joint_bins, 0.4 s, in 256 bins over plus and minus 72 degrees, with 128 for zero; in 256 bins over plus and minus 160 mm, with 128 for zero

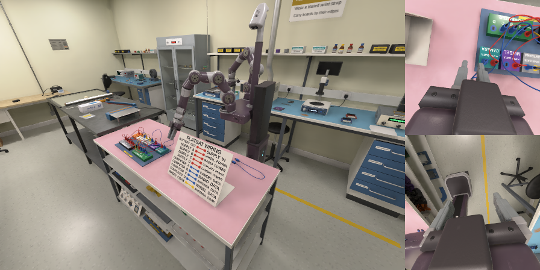R joints 19 -19 43 110 0 46 -19, 310 -272 312, 0 0 -100, 0 -100 0, 94. L joints 43 29 44 88 72 -24 -34, 332 563 142, 4 57 -82, 100 -8 -1, 24. Torso joints 856. Base. Camera -612 1270 773, 58 -67 -47, -77 -64 -3

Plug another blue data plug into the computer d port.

128 128 128 128 128 128 128 255 128 128 128 128 128 128 128 66 128 30 128 128
